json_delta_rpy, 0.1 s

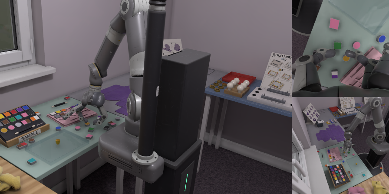R 431 -83 40, 1 18 -98, 89 45 9, 27, tips 0 -26 158, 30 124 157, 0 24 161, -30 125 157. Base. Camera -504 877 756, 50 -78 -39, -83 -56 7

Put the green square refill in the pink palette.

{"arm": {"position": {"x": -0.7, "y": 0.2, "z": -1.1}}}
